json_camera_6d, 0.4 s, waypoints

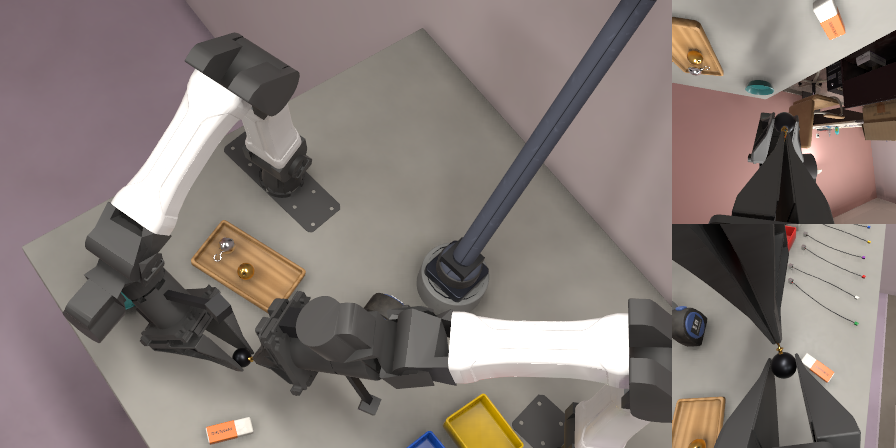R -121 167 1252, 56 68 47, -45 73 -52, 24. L -91 168 1230, -81 -4 59, -45 69 -57, 1. Camera 2140, 9 -45 -89
{"right": {"position": [-0.121, 0.167, 1.252], "rotation": [0.697, -0.080, -0.713, -0.447, 0.729, -0.519], "gripper": 0.024}, "left": {"position": [-0.091, 0.168, 1.230], "rotation": [0.386, 0.722, 0.574, -0.448, 0.691, -0.568], "gripper": 0.001}}

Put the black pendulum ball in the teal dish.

{"right": {"position": [-0.121, 0.167, 1.252], "rotation": [0.697, -0.081, -0.712, -0.447, 0.728, -0.520], "gripper": 0.014}, "left": {"position": [-0.090, 0.168, 1.231], "rotation": [-0.056, 0.998, 0.006, -0.596, -0.029, -0.802], "gripper": 0.000}}
